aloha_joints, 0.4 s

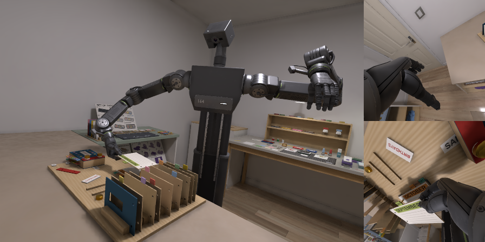R joints -26 69 -6 83 126 -62 71, 328 -390 98, 25 96 -12, -6 -11 -99, 0, tips 13 36 103, 20 44 105, 5 45 104, -8 35 47, -18 35 43. L joints -45 82 68 133 80 -81 36, 396 360 419, 0 0 -100, -100 0 0, 81, tips 13 10 103, 18 -89 104, 3 -90 105, -11 -90 102, -24 -88 86. Torso joints 846. Base. Camera 1102 124 400, -96 -27 -12, -28 95 10
[-0.782, 1.437, 1.191, 2.315, 1.395, -1.410, 0.628, 1.00, 0.013, 0.010, 0.103, 0.018, -0.089, 0.104, 0.003, -0.090, 0.105, -0.011, -0.090, 0.102, -0.024, -0.088, 0.086, -0.458, 1.197, -0.109, 1.446, 2.196, -1.074, 1.233, 0.00, 0.013, 0.036, 0.103, 0.020, 0.044, 0.105, 0.005, 0.045, 0.104, -0.008, 0.035, 0.047, -0.018, 0.035, 0.043, 0.846, 0.000, 0.000, 0.000]

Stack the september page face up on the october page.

[-0.782, 1.437, 1.191, 2.315, 1.395, -1.410, 0.628, 1.00, 0.013, 0.010, 0.103, 0.018, -0.089, 0.104, 0.003, -0.090, 0.105, -0.011, -0.090, 0.102, -0.024, -0.088, 0.086, -0.409, 1.165, -0.152, 1.415, 2.163, -1.076, 1.241, 0.00, 0.020, 0.073, 0.076, 0.014, 0.023, 0.093, 0.004, 0.026, 0.092, -0.008, 0.036, 0.047, -0.018, 0.035, 0.043, 0.846, 0.000, 0.000, 0.000]
